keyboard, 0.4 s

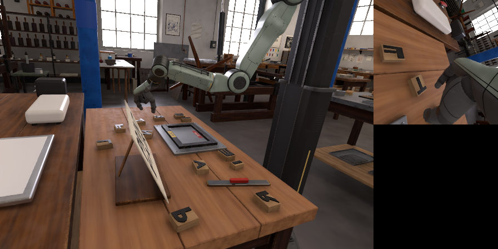R -178 312 1068, 18 93 31, -87 1 49, 36, tips 20 18 149, 20 94 150, 8 52 90, -13 48 80. Base. Camera 403, 3 34 94, 100 -8 0

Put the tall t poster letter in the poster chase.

> a34 f15 s4 i2 e17 j2
